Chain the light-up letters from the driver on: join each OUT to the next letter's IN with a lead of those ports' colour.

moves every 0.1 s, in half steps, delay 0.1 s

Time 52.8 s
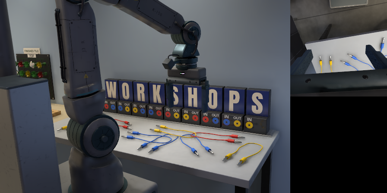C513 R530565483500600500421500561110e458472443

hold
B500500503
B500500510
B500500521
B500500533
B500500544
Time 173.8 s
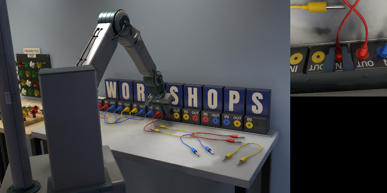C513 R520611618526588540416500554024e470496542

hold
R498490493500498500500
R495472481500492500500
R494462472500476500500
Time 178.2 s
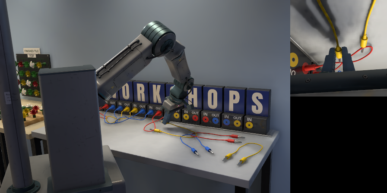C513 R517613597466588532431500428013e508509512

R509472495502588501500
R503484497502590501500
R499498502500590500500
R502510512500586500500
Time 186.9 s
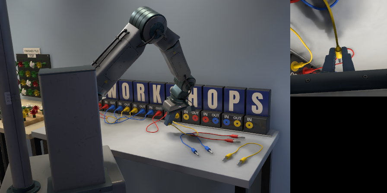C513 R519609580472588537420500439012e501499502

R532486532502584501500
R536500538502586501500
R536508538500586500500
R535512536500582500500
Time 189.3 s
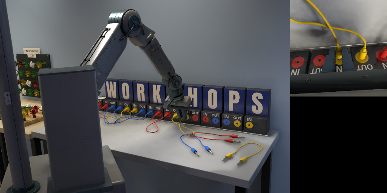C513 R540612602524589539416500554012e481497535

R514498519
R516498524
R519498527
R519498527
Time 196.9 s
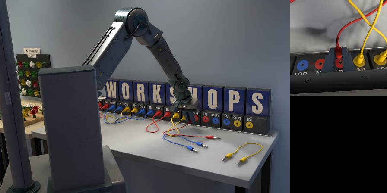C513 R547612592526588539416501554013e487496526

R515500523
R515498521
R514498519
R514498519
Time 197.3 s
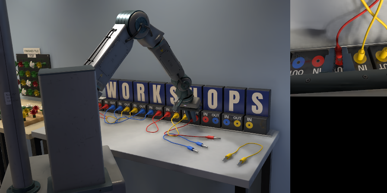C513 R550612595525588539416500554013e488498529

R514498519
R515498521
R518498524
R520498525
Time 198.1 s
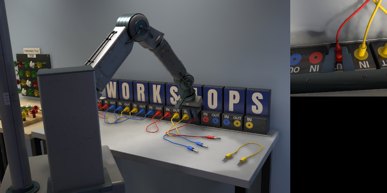C513 R552612599524589538416500554013e488501533

R510500508
R503500499
R501500496
hold
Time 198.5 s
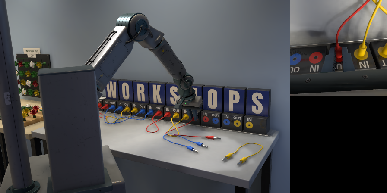C513 R552612599525589539416500554013e488500532

hold
R499500497500500500525
hold
hold
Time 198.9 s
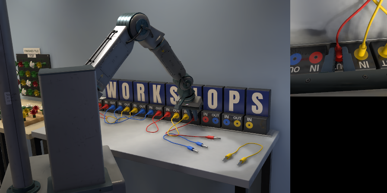C513 R552612599525588539416500554027e488500531

hold
R501496498502502501500
R497482486502504501500
R494466472500512500500
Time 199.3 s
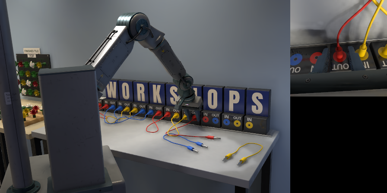C513 R552612598525588539416500554038e488500531

R495462457498536499500
R502470447499560502500
R507482440499576502500
R510490431499582502500
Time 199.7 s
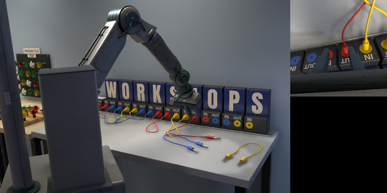C513 R551606591533588533430500572038e479494532

R510494431499584502500
R511498429499584502500
R513502430497582501500
R510504431497580501500
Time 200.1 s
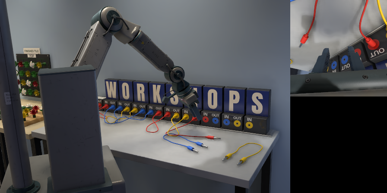C513 R553603577545589510480499598038e462496546

R508506441497572501500e463560571
R507506449499560502500e478556556
R507506462499542502500e492542538
R503504471497528501500e498526521
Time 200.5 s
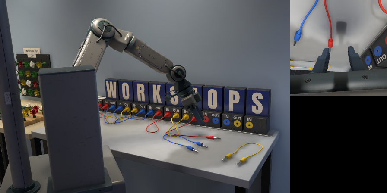C513 R555604565544589487529499596038e454506560

R501502486498514499500e500512511
Re500506504
R500500500
hold
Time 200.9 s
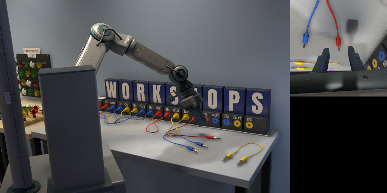C513 R556604561542589481541500591038e454510563

hold
R510510496
R519522490500502500500
R529540486500506500500
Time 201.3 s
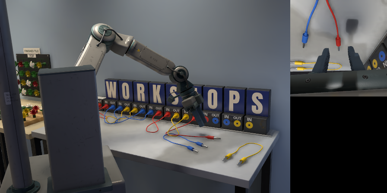C513 R557605560542589481541500591038e455510563

R531550487500506500500
R526554489498504499500
R518548492499502497500
R508536497501502498500
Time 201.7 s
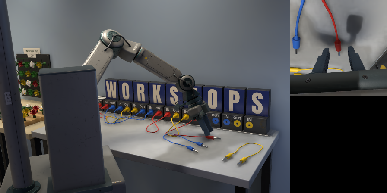C513 R563615558541589479544501590038e462516565

R503522499
hold
R500504500
R500504500500500500462
hold
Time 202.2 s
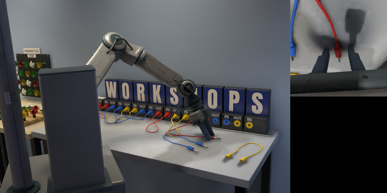C513 R563619558542588479545500589038e464519566

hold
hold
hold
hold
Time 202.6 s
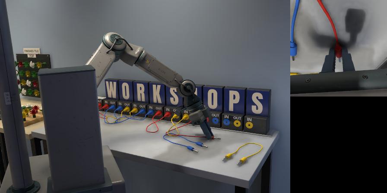C513 R563619557542588479545500589013e464519566

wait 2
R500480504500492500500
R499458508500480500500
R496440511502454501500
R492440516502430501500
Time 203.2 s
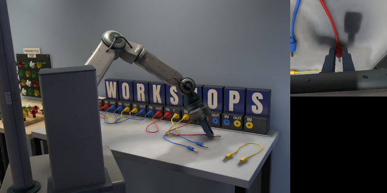C513 R563615558543588481540500592013e463516564

R483448528503416499500
R472460538501414498500
R465482551501412498500
R466500558501412498500
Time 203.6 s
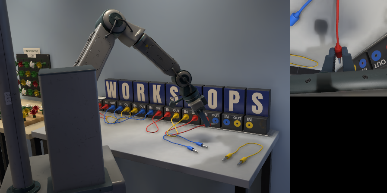C513 R560606563546589506488500599013e467496543

R479514558501414498500
R490518558500420500500
R502520550500430500500
R507520542500444500500
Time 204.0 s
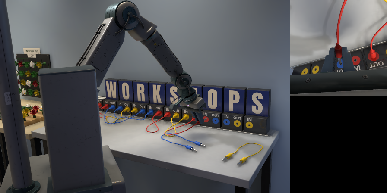C513 R555608575536589530435501576013e482491524

R511520532502464501500
R509518525502482501500
R507512516
R502506505500498500500
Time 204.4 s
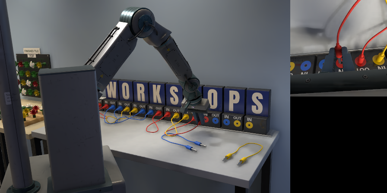C513 R557611582526588539416500555013e493496518

hold
hold
hold
R503502508495500502500
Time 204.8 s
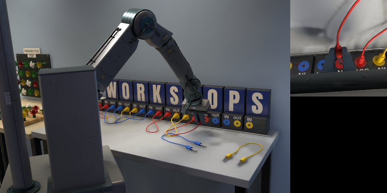C513 R557612583525588540416500554013e494497518

R509502514491500505500
R513502520
R513500520
R513498520
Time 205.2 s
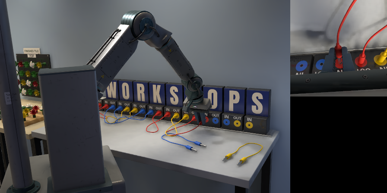C513 R558612585523590536416500554013e493499523

R515498523
R518498524
R514498519
R516498524
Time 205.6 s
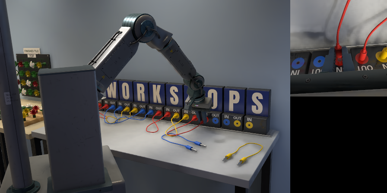C513 R560612588522591535416500554013e494501526

R517500522
R516500524
R519500527
R522500530
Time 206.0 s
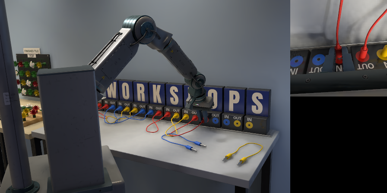C513 R561612590521591534416500554013e494503528

R522500530
R520500525
hold
hold
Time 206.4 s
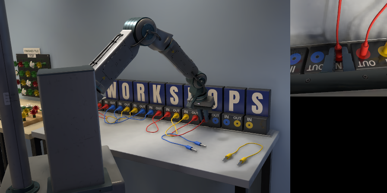C513 R563612592521592534416499554013e495504530

R508500507
R503500499
R500500496
hold
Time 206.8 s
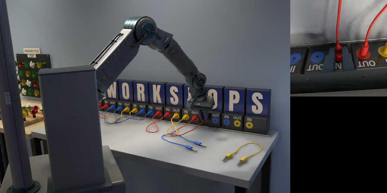C513 R563612592523591535416500554013e494503529

hold
R499500497500500500525
hold
R499500497
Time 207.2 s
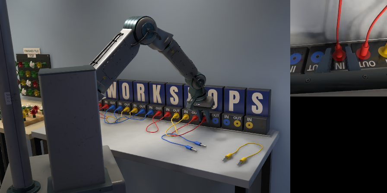C513 R563612592523591536416500554038e494503528

hold
R499498497500502500500
R491482486500508500500
R483468472500516500500
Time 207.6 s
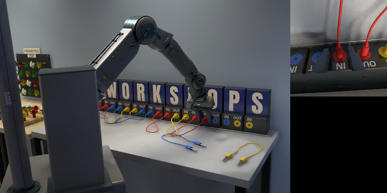C513 R563612591523591535416500555038e494503528

R478462457502542501500
R476472447502568501500
R473484442500584500500
R471490437500588500500
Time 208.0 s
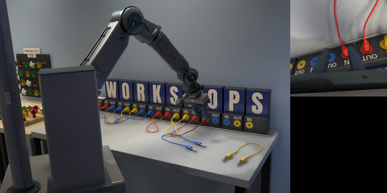C513 R559605582534590527439500579038e483495530

R473494433500588500500
R472498431497588501500
R469500432497590501500
R468500434498590499500
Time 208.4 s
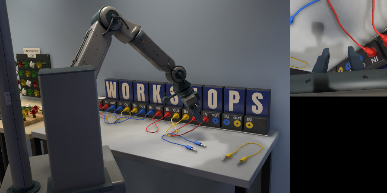C513 R553604569543590502495500600038e464495544

R466502433496590499500e429558582
R466504435496588500500e444564575
R467506442497580501500e464560559
R473506448498568499500e479548541
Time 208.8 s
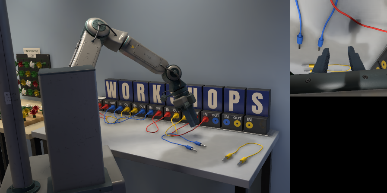C513 R546603556537590476554500584038e450504559

R479504461498548499500
R484502474498532499500
R491502486
hold
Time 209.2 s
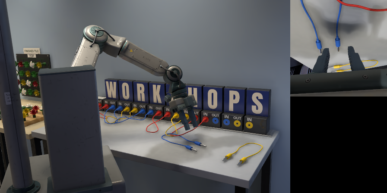C513 R542604549529589466577499564038e447511565

R498500499499500502500
R500500500
hold
R507510494
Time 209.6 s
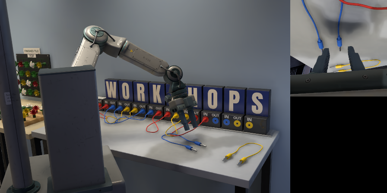C513 R542604549528589465577500563038e447512565

R515526484498502499500
R523546475
R526560474497502497500
R519560480
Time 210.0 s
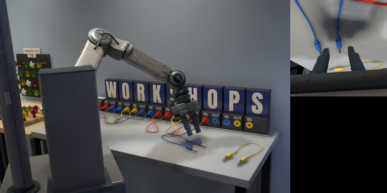C513 R545611545528589464578501562038e451515567

R509548488
R504528495
R501512498
hold
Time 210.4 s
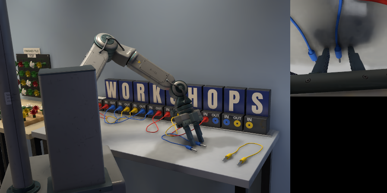C513 R547619543529588463578500562038e455520569

hold
R500504500500500500462
hold
hold
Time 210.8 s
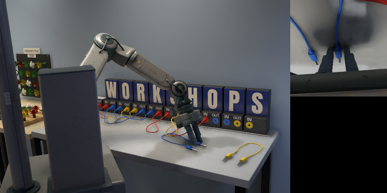C513 R547619543530588463578500562013e455520569

hold
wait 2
R504480501499490502500
R507458505500476500500
R512440513500450500500
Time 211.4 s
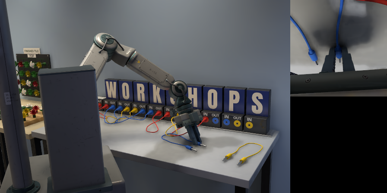C513 R547618543530588464577500564013e455519568

R516440524501428498500
R528450539503414499500
R534464546503410499500
R537482553500410500500
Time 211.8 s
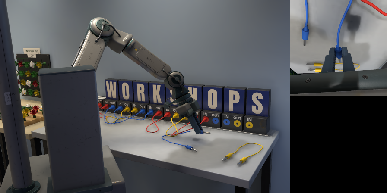C513 R551607548543588480542500591013e455502556

R537494558501410498500
R537504560501412498500e594468399
R535506559503412499500e597484401
R529512557501412498500e600502406
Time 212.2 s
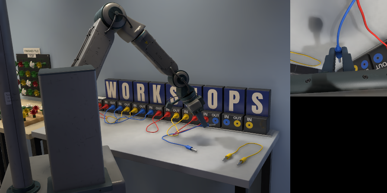C513 R558606558546588508481501598013e470491536

R527516556501414498500e602518407
R524518548500424500500e594528419
R522518543502436501500e580534439
R516516534502456501500
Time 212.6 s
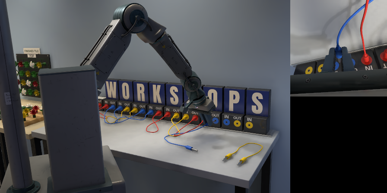C513 R564609569535588531431502572013e489494519

R512518529502474501500
R508512518500488500500
hold
hold
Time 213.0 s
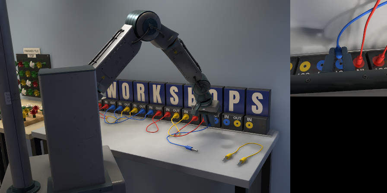C513 R566612575526588539416501555013e497499515

R498500499
hold
R501502503
R505502509499500502500
R507502516
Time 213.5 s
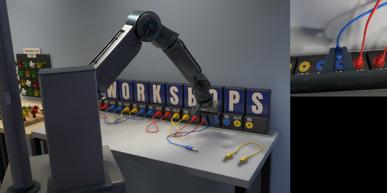C513 R567612575526588539416501555013e498499516

R509500521
R511500522502500501500
R515500521
R515500521
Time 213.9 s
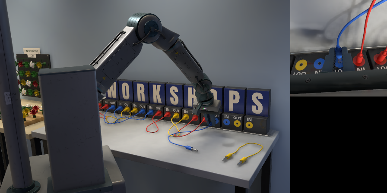C513 R568612579525589539416500554013e498501518

R513500520
R512500520
R513500520
R513498520
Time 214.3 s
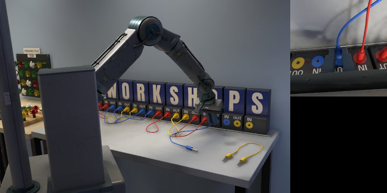C513 R570613582524589539416499554013e499504521

R515498523
R518498526
R522500530
R521500530
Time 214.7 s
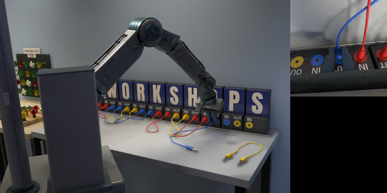C513 R571612583523590538416499554013e499505523

R518500526
hold
hold
R505500509
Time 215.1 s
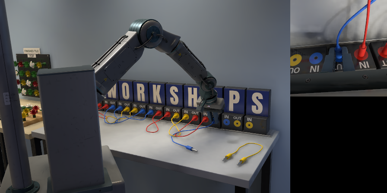C513 R572612585523590538416499554013e500506525

R501500498
R499500497
hold
hold
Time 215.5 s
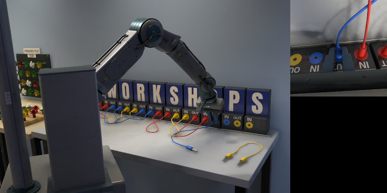C513 R572612585525589539416500554013e499505523

R496500499502500501525
R499500497
hold
R501500498
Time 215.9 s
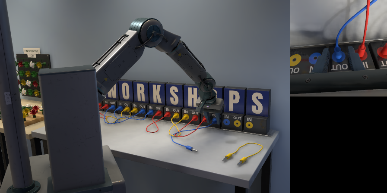C513 R572612585525589539416499554038e500505523

R496496499
R490478487500506500500
R481458473500518500500
R468450457500544500500
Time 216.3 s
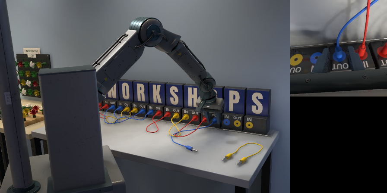C513 R572611584525589539417499555038e499504522

R455458446499570502500
R447472438499586502500
R443484432499590502500e381470571
R441496427499590502500e393486569
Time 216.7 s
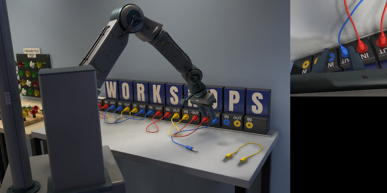C513 R564603573539589526446499584038e481493528

R438504424497590503500e397504575
R437508426497592503500e397520586
R434508428497592501500e401534588
R434508428497592501500e412544581
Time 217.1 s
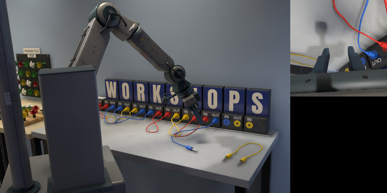C513 R552602559545589498505499600038e460492542

R434510428497590501500e426548572
R438510434497582501500e446548560
R445510444497570501500e462542547
R457508457499552502500e477530532
